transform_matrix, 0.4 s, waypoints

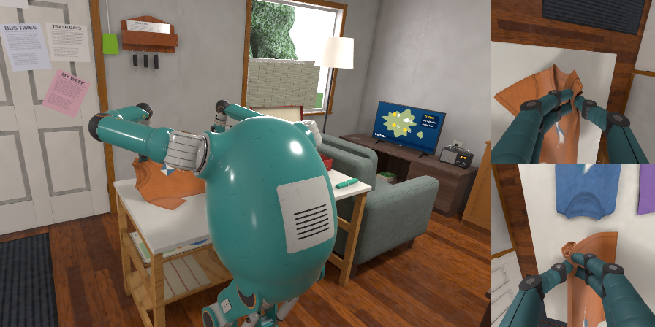R 640 -173 187, 24 1 -97, -97 0 -24, 0, tips 0 -7 145, 12 5 146, -12 6 146. L 645 204 188, 25 1 -97, 97 1 25, 0, tips 0 10 145, 12 -7 146, -12 -7 146. Base. Camera -721 572 684, 77 -53 -34, -55 -83 6
right matrix: 0.006 -0.970 0.242 0.640 -1.000 -0.004 0.011 -0.173 -0.010 -0.242 -0.970 0.187; gripper: 0.000; thumb: 0.000 -0.007 0.145; index: 0.012 0.005 0.146; middle: -0.012 0.006 0.146
left matrix: -0.010 0.968 0.252 0.645 1.000 0.008 0.007 0.204 0.005 0.252 -0.968 0.188; gripper: 0.000; thumb: 0.000 0.010 0.145; index: 0.012 -0.007 0.146; middle: -0.012 -0.007 0.146
base: 0.000 0.000 0.000

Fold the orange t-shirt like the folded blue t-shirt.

right matrix: 0.006 -0.949 0.316 0.653 -1.000 -0.004 0.007 -0.174 -0.006 -0.316 -0.949 0.222; thumb: 0.000 0.017 0.131; index: 0.012 -0.013 0.137; middle: -0.012 -0.013 0.137
left matrix: -0.018 0.946 0.322 0.657 1.000 0.016 0.008 0.204 0.002 0.322 -0.947 0.224; thumb: 0.000 -0.015 0.131; index: 0.012 0.012 0.137; middle: -0.012 0.011 0.137
